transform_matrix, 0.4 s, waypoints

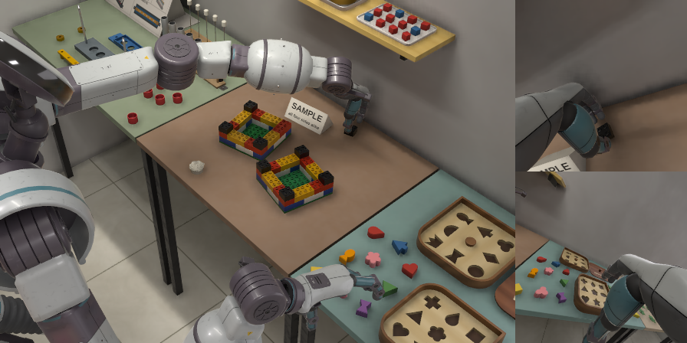R 598 -497 187, 37 -4 -93, 92 -11 37, 119, tips 21 -14 152, 30 130 154, 6 130 154. L 1068 139 42, -4 -3 -100, -86 -51 5, 41, tips 21 -28 153, 30 -88 154, 6 -89 155. Base. Camera 95 -1106 1281, 34 65 -68, 89 -46 -1
right matrix: 0.118 0.921 0.372 0.598 0.993 -0.110 -0.043 -0.497 0.001 0.375 -0.927 0.187; gripper: 0.119; thumb: 0.021 -0.014 0.152; index: 0.030 0.130 0.154; middle: 0.006 0.130 0.154
left matrix: 0.512 -0.858 -0.040 1.068 -0.859 -0.512 -0.027 0.139 0.003 0.048 -0.999 0.042; gripper: 0.041; thumb: 0.021 -0.028 0.153; index: 0.030 -0.088 0.154; middle: 0.006 -0.089 0.155
base: 0.000 0.000 0.000

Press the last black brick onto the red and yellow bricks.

right matrix: 0.118 0.921 0.372 0.599 0.993 -0.110 -0.043 -0.497 0.002 0.375 -0.927 0.187; middle: 0.006 0.130 0.155
left matrix: 0.507 -0.861 -0.041 1.068 -0.862 -0.506 -0.030 0.139 0.005 0.051 -0.999 0.024; gripper: 0.022; thumb: 0.021 -0.039 0.153; index: 0.030 -0.079 0.154; middle: 0.006 -0.078 0.155
